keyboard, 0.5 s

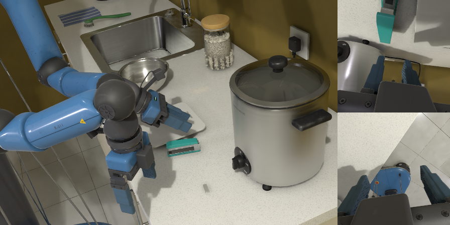R -156 596 624, 0 100 0, -39 0 -92, 94. L -55 642 911, 76 64 6, -8 0 100, 35. Camera 726, -9 55 83, 99 15 0

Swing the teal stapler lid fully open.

L> d10 f33 s20 q1 x3
